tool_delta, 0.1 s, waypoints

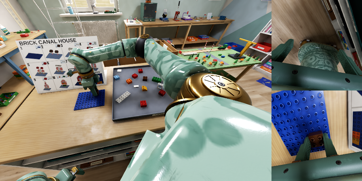R -244 399 375, 0 100 -1, -20 1 98, 30. L -281 564 -33, 0 100 0, 53 0 85, 110. Base. Head -58 46. Camera 1229, 0 72 69, 100 0 0

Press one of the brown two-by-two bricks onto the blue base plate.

R496499502500500500489 L500501500 B500500500 E501500
